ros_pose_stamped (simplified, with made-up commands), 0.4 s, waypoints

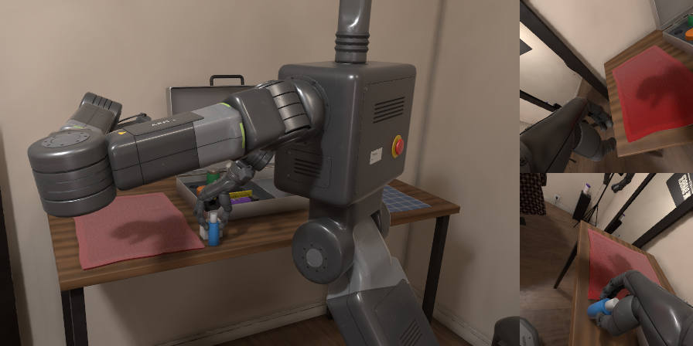R 327 29 60, 0 0 -100, 83 56 0, 22, tips 15 27 124, 23 62 125, 6 66 125, -9 40 60, -21 40 54. L 437 300 192, 0 -1 -100, -98 21 0, 18, tips 15 -30 124, 23 -63 125, 6 -64 125, -10 -40 66, -21 -39 60. Base. Camera -433 856 560, 57 -76 -30, -79 -61 4
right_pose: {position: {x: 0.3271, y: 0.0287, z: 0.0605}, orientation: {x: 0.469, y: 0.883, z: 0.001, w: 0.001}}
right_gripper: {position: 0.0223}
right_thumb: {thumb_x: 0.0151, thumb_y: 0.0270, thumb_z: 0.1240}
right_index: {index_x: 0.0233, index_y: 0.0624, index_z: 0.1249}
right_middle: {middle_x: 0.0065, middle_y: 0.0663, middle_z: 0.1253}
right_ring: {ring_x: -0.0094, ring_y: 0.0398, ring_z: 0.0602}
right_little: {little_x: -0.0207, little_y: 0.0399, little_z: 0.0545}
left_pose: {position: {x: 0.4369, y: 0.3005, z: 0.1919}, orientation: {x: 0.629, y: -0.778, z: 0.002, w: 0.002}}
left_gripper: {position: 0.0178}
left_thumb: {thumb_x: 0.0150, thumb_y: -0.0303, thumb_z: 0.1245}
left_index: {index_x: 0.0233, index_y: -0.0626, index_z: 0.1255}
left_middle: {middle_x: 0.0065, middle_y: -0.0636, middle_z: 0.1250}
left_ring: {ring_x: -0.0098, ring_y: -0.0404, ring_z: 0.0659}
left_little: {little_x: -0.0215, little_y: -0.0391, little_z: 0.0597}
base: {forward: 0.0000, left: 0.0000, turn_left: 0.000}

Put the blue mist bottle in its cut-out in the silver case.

right_pose: {position: {x: 0.3434, y: 0.0167, z: 0.1299}, orientation: {x: 0.469, y: 0.883, z: 0.000, w: 0.001}}
right_gripper: {position: 0.0073}
right_thumb: {thumb_x: 0.0155, thumb_y: 0.0382, thumb_z: 0.1214}
right_index: {index_x: 0.0226, index_y: 0.0581, index_z: 0.1236}
right_middle: {middle_x: 0.0065, middle_y: 0.0593, middle_z: 0.1233}
right_ring: {ring_x: -0.0104, ring_y: 0.0407, ring_z: 0.0571}
right_little: {little_x: -0.0207, little_y: 0.0399, little_z: 0.0525}
left_pose: {position: {x: 0.4368, y: 0.3005, z: 0.1920}, orientation: {x: 0.629, y: -0.778, z: 0.002, w: 0.002}}
left_gripper: {position: 0.0179}
left_thumb: {thumb_x: 0.0154, thumb_y: -0.0300, thumb_z: 0.1240}
left_index: {index_x: 0.0233, index_y: -0.0628, index_z: 0.1255}
left_middle: {middle_x: 0.0065, middle_y: -0.0638, middle_z: 0.1251}
left_ring: {ring_x: -0.0098, ring_y: -0.0404, ring_z: 0.0660}
left_little: {little_x: -0.0213, little_y: -0.0391, little_z: 0.0598}
base: {forward: -0.0001, left: -0.0001, turn_left: 0.000}
